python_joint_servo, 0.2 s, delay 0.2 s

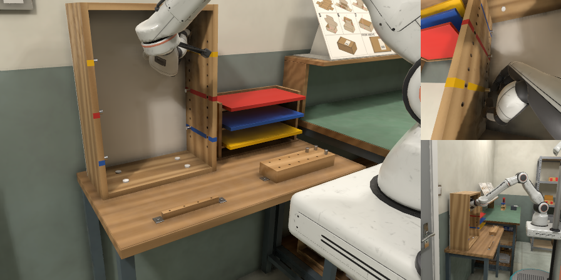R joints -23 34 94 -117 61 -42, 814 45 382, 64 -71 30, 52 11 -85, 10, tips 25 44 155, 25 89 155, 9 62 105, -14 57 94, -30 56 85. Torso joints 515. Base. Camera -180 561 480, 80 -49 -35, -52 -85 0
arm.servo_j([-0.398, 0.591, 1.649, -2.038, 1.065, -0.740])
arm.gripper.move(0.010)
arm.move_thumb(0.025, 0.044, 0.155)
arm.move_index(0.025, 0.089, 0.155)
arm.move_middle(0.009, 0.062, 0.105)
arm.move_ring(-0.014, 0.057, 0.094)
arm.move_little(-0.030, 0.056, 0.085)
torso.move(0.515)
base.move(0.000, 0.000, 0.000)

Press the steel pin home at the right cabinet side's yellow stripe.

arm.servo_j([-0.401, 0.593, 1.643, -2.030, 1.065, -0.745])
arm.move_thumb(0.024, 0.045, 0.155)
arm.move_index(0.025, 0.089, 0.158)
arm.move_middle(0.009, 0.062, 0.106)
arm.move_ring(-0.014, 0.058, 0.093)
base.move(0.000, 0.000, -0.003)
